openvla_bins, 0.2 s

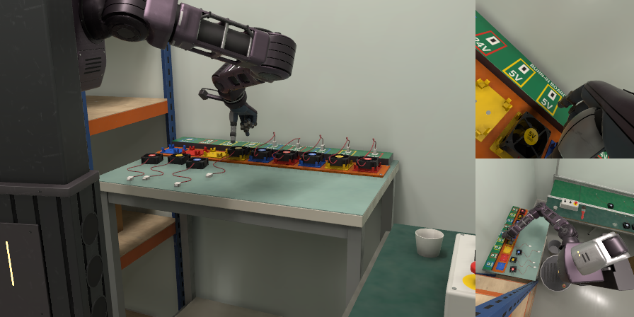R 8 -63 1470, 3 97 25, 42 -24 87, 61, tips 13 -11 103, 13 89 104, 5 37 63, -8 34 56, -18 33 50. Base. Camera 379, -3 -97 -25

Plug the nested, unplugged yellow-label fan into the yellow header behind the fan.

127 128 126 128 125 127 185 128 131 129 128 125 129 128 128 128 128 128 128 128 128 128 128 128 128
